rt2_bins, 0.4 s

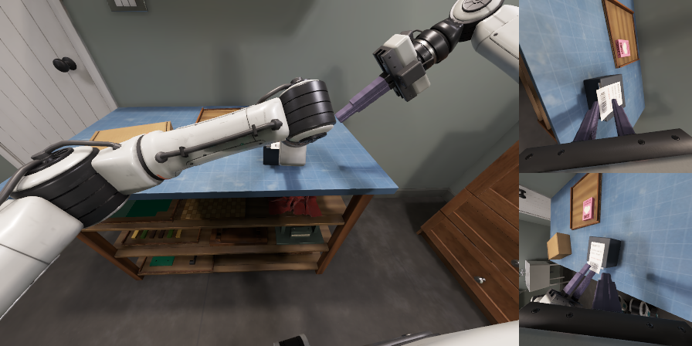R 529 -320 168, 18 64 -74, -20 -72 -67, 0. L 539 -177 98, 73 -21 -64, 62 -18 77, 30. Base. Head -13 41. Camera 152 -18 352, 73 -16 -66, -22 -98 0

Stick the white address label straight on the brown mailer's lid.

0 128 128 128 128 128 128 255 128 128 128 128 128 128 255 128 128 128 128 128
